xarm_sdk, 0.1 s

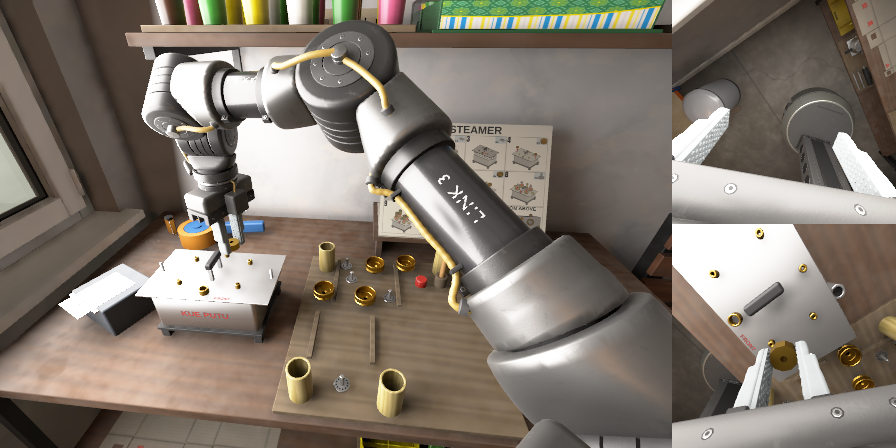R 634 -161 202, 0 0 -100, 47 -88 0, 26. L 361 395 280, 0 0 -100, 10 -99 0, 110. Base. Head -34 32. Camera 124 -51 541, 70 -48 -53, -56 -83 0
right.set_servo_cartesian([634.1, -161.0, 201.9, 179.7, 0.1, 28.0])
right.set_gripper_position(201)
left.set_servo_cartesian([360.6, 395.3, 280.5, -179.9, 0.2, 6.0])
left.set_gripper_position(850)
base.move(0.0, 0.0, 0.0)
head.move(-34.4, 31.7)

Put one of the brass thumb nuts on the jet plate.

right.set_servo_cartesian([634.0, -161.0, 202.0, 179.7, 0.1, 27.9])
right.set_gripper_position(0)
left.set_servo_cartesian([360.4, 395.4, 280.4, -180.0, 0.2, 6.0])
base.move(2.0, 0.0, 0.0)
